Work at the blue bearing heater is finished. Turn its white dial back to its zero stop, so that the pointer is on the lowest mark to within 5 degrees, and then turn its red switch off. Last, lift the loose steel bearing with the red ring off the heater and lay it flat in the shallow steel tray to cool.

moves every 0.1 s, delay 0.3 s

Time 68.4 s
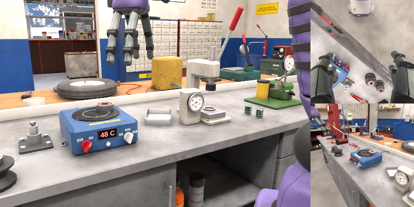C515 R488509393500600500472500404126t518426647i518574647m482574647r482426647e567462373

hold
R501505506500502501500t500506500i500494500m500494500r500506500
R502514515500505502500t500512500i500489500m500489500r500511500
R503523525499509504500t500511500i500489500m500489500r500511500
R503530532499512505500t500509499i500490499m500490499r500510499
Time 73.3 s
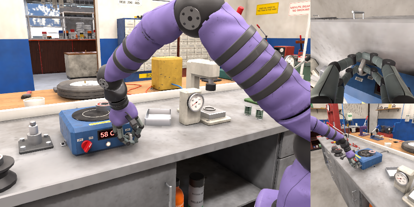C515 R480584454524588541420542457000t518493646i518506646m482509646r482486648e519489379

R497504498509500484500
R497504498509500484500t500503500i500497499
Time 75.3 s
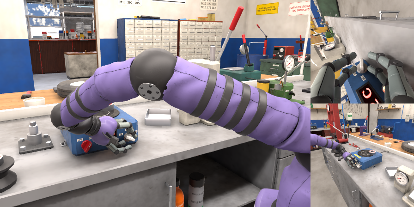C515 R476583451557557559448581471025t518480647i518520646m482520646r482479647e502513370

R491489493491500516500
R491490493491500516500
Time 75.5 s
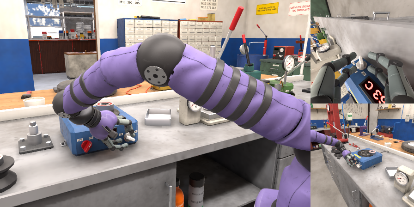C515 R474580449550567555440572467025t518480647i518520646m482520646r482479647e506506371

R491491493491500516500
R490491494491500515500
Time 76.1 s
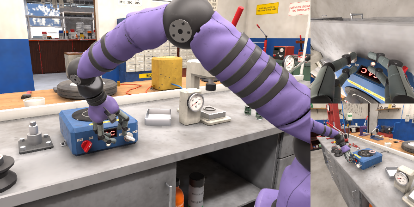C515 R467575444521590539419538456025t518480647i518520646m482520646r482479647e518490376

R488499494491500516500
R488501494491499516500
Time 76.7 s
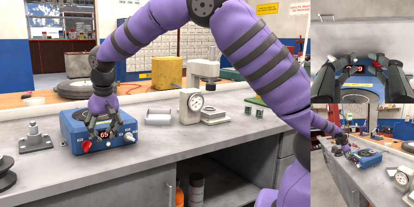C515 R458575440486597520413497451025t518480647i518520646m482520646r482479647e529481383

R491511497491500516500
R492512498491500516500t500501500r500501500e512501525
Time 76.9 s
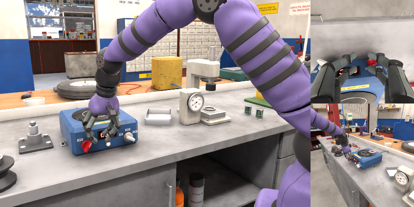C515 R455576439474596513414483452025t518480647i518520646m482520646r482479647e532480387

R494512499493500512500t500505500i500495500m500496500r500505500
R494511499t500505500r500505500
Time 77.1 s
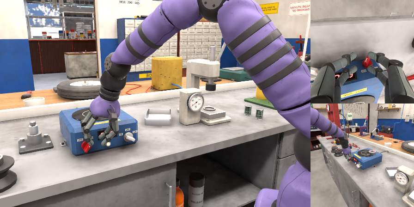C515 R452579438462592507417470454025t518480647i518520646m482520646r482479647e535479392

R495509498t500505500i500495500m500496500r500505500
R498504498499500501500t500505500i500495500m500496500r500505500
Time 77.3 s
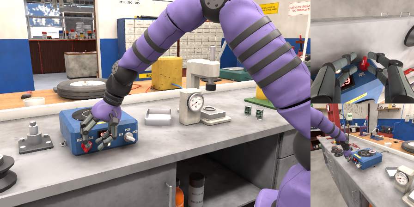C515 R451581438454589502420459456022t518482647i518520647m482520646r482481647e537480397

Rt500505500i500495500m500496500r500505500
Rt500505500i500495500m500496500r500505500
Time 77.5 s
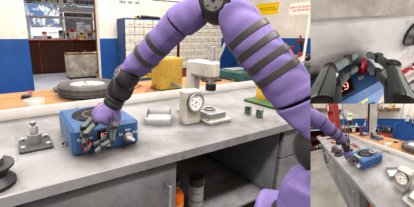C515 R449583437453588502420458456015t518485647i518516647m482517646r482484647e536481398

R500500500t500505500i500495500m500496500r500505500
Rt500505500i500495500m500496500r500501500
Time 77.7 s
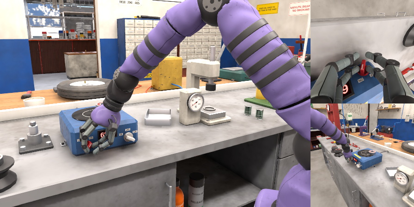C515 R449584437452588501421457457009t518488647i518513647m482515646r482487647e536481398

R499500500502499497500t500504500i500495500m500501500
R498499499505499492500t500501499i500498499m500498499r500504498
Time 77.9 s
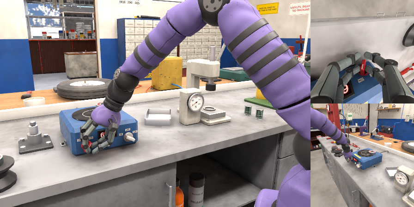C515 R449584437452588501421457457003t518492647i518510647m482513646r482489647e536481398

R497499498507500487500t500508496i500488494m500487495r500515494
R496498497508500485500t500516490i500477486m500475487r500527486
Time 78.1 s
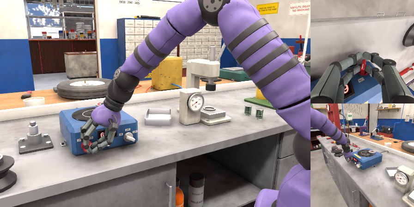C515 R449584437454589502420459455000t518494647i518508647m482513647r482488647e535481397

R495498497508500485500t500514493i500481489m500479490r500524488
R495498497508500486500t500506497i500491496m500490496r500514494
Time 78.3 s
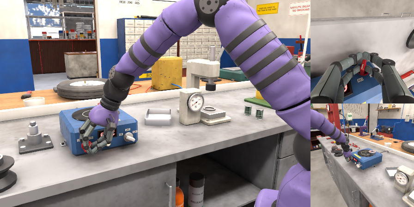C515 R449584437462592506417469454000t518494646i518507646m482511646r482489647e531482392

R495499497509500486500t500500499i500498499m500497499r500507497
R495499497509500485500t500500499i500499499r500507498
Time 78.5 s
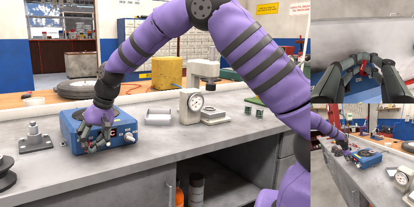C515 R449583437473596512414482452000t518496645i518506645m482510646r482489647e526485387

R494500497509500485500
R494501497509500486500
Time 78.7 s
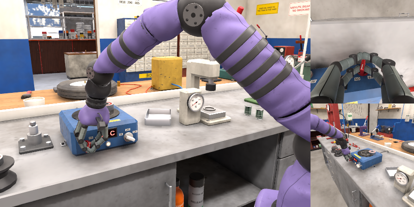C515 R448583437484597518413494451000t518495646i518507646m482511646r482489647e521488383

R495501497508500486500
R495502497508500485500r500508497
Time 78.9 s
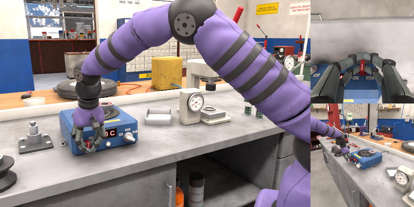C515 R448583436495597524413508452000t518494645i518507645m482511646r482488647e516493379

R496503497508500485500
R496503498508500486500i500497499
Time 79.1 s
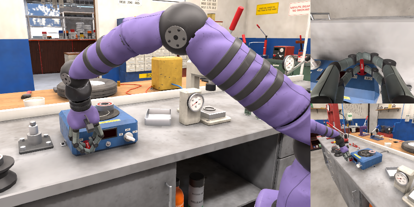C515 R447583436505595530414520453000t518494645i518507645m482511646r482488647e512498377

R496503498508500486500
R497503498508500485500
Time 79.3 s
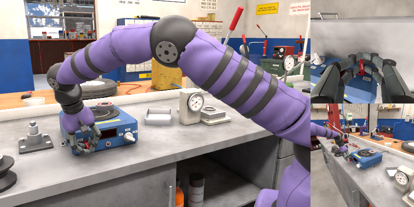C515 R447583436516592536417533454000t518494645i518507645m482511646r482489647e507504375

R497504498507499487500
R498503498505499492500t500502499
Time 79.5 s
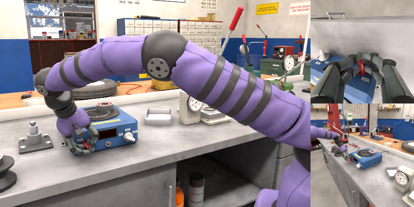C515 R446583435526587542421544457000t518494645i518507645m482511646r482489647e503511375

R499502499502500496500t500501500i500498500m500498499r500508498
R500501500t500493501i500507501m500506500r500499499
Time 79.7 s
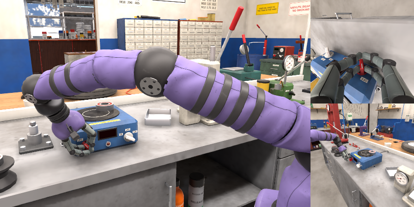C515 R446584435535581547426554460000t518494645i518507645m482510646r482487647e500519375

Rt500481501i500518501m500515501r500489499
Rt500478501i500522501m500519501r500483499
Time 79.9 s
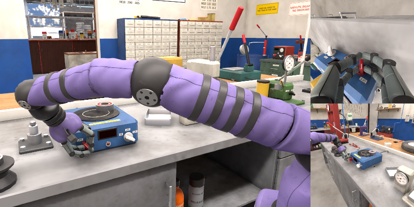C515 R446584435537579549428558461000t518494645i518507646m482510646r482487648e499521375

Rr500485499
Rr500491500
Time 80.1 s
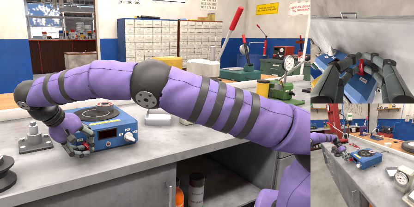C515 R446584435537579548428558461012t518486646i518514646m482515646r482484647e499521375

Rr500497500
R501498500
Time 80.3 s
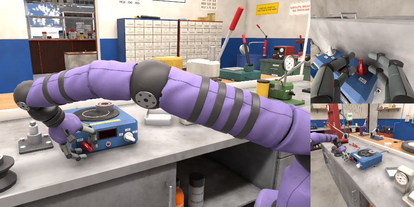C515 R446584435537579548428558461039t518472647i518527647m482527647r482473647e499522375

R501493500e500492498
R500486500e500485498
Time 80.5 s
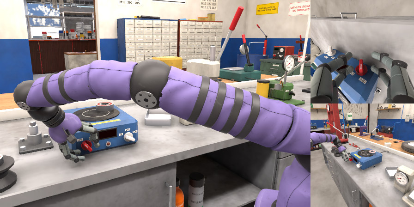C515 R446584435537579548428558461043t518470647i518530647m482529647r482470647e499522375

R500480500e500479499
R500475500e501477500
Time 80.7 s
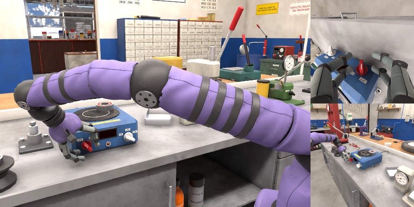C515 R446583435537579548429558461044t518470647i518530647m482530647r482470647e499520375

R500471500e501475500
R501474500e501476500
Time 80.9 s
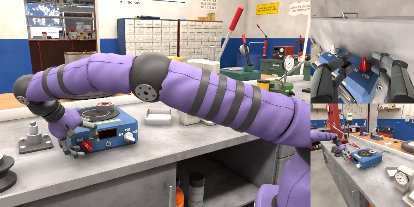C515 R446578435537579548428558461044t518470647i518530647m482530647r482470647e499515374

R500477500e501477500
R500479500e500478500
